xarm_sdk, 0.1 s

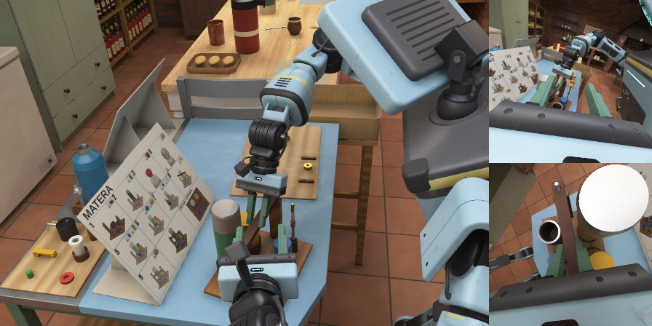R 491 19 170, 8 45 -89, 98 -18 0, 21. L 407 280 384, 20 -98 -7, -98 -21 4, 57. Base. Camera 254 812 909, 25 -78 -57, -96 -25 -8
right.set_servo_cartesian([491.1, 18.8, 169.7, 179.9, -27.2, 79.5])
right.set_gripper_position(161)
left.set_servo_cartesian([407.0, 280.5, 384.0, 148.3, -85.1, -46.5])
left.set_gripper_position(441)
base.move(0.0, 0.0, 0.0)

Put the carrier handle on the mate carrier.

right.set_servo_cartesian([491.1, 18.8, 169.2, 180.0, -27.2, 79.5])
right.set_gripper_position(246)
left.set_servo_cartesian([407.3, 280.7, 384.0, 148.0, -85.1, -46.2])
